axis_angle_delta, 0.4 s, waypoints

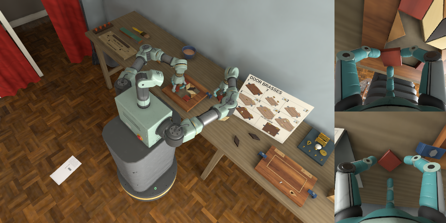R 646 -155 855, 0 0 -100, 31 95 0, 70, tips 0 -42 146, 37 21 146, -37 21 146. L 437 127 864, -2 6 -100, 77 -64 -5, 47, tips 0 32 137, 28 -16 135, -26 -15 134. Base. Camera -337 -496 1995, 42 38 -83, 71 -70 4

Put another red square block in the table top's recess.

right position: 0.0 0.0 0.0; gripper: 7.0; thumb: 0.0 -0.1 0.0; index: 0.0 0.0 0.0; middle: 0.1 0.0 0.0
left position: 0.2 -0.1 0.0; rotation: 0.05 0.06 -1.00 30.9; gripper: 3.2; thumb: 0.0 -0.6 -0.2; index: -0.9 0.7 -0.4; middle: 0.5 0.2 -0.2
base: 0.0 0.0 0.0
